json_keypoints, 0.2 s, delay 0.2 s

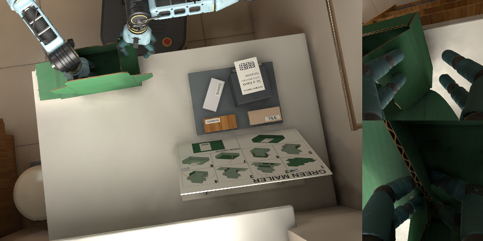R 450 -139 817, 0 0 -100, -22 98 0, 0, tips 18 -1 130, 19 13 128, -19 9 129, -19 -6 128. L 380 55 911, 21 -11 -97, 7 99 -10, 46, tips 19 31 131, 19 -31 131, -19 -31 131, -19 31 131. Base. Camera 752 208 2134, -12 0 -99, -3 100 0
{"right": {"points": [450.2, -138.5, 937.0, 451.9, -148.3, 817.0, 447.6, -128.8, 817.0], "thumb": [18.5, -1.2, 130.4], "index": [18.6, 13.2, 128.1], "middle": [-18.6, 8.7, 128.7], "ring": [-18.6, -6.3, 128.0]}, "left": {"points": [354.7, 68.5, 1028.1, 381.9, 87.4, 908.1, 377.6, 22.2, 914.9], "thumb": [18.6, 31.1, 130.5], "index": [18.6, -30.8, 131.0], "middle": [-18.6, -31.1, 130.9], "ring": [-18.6, 31.2, 130.8]}, "base": [0.0, 0.0, 0.000]}

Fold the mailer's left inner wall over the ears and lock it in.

{"right": {"points": [449.1, -138.8, 926.1, 450.5, -148.0, 806.0, 446.3, -128.5, 806.1], "thumb": [20.3, 9.4, 125.9], "index": [18.6, -3.8, 119.9], "middle": [-18.6, -3.8, 123.2], "ring": [-18.6, 4.3, 122.9]}, "left": {"points": [367.2, 38.9, 994.2, 374.4, 63.4, 872.3, 384.7, -2.1, 877.9], "thumb": [18.6, 31.1, 130.4], "index": [18.6, -31.7, 131.4], "middle": [-18.6, -34.9, 130.6], "ring": [-18.6, 31.5, 130.7]}, "base": [-0.1, 0.0, 0.000]}
